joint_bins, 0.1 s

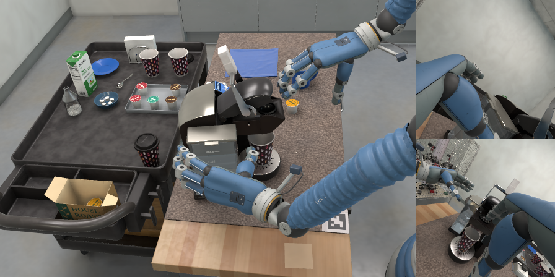R joints 148 -16 6 130 -14 46 15, 663 -92 278, 37 12 -92, 87 31 39, 154, tips 26 -17 196, 37 167 198, 7 168 200, -22 168 194. L joints 104 18 13 74 -56 59 87, 930 175 267, 36 -92 -16, -92 -32 -22, 154, tips 27 28 191, 37 -178 192, 7 -178 194, -22 -179 187. Torso joints 275. Camera 707 1074 1156, 19 -72 -67, -98 -17 -10

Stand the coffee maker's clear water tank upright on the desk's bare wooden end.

128 128 128 128 128 128 127 255 128 128 128 128 128 128 128 128 128 128 128 128 128 128 128 128 128 128 128 255 128 128 128 128 128 128 128 128 128 128 128 128 128
